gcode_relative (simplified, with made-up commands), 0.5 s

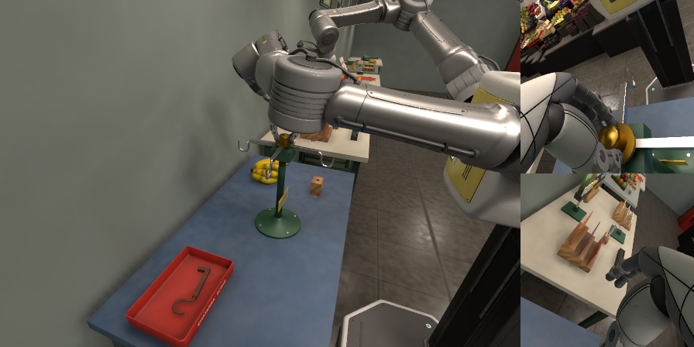R 549 -416 413, 0 0 -100, -8 -100 0, 104, tips 9 -10 133, 26 113 134, 7 112 136, -11 44 71. L 582 -25 336, 1 -1 -100, 88 47 0, 25, tips 15 -29 134, 26 -71 135, 6 -71 135, -11 -47 60. Base. Camera 388 704 616, 30 -82 -48, -93 -36 3

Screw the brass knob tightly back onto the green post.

T1 G91 G1 X-0.1 Y0.0 Z0.1 A0.0 B0.0 C0.0 S103.6
T2 G91 G1 X0.1 Y0.6 Z0.0 A0.0 B0.3 C-10.4 S10.7
T2 M100 (thumb) -1.0 0.6 0.5
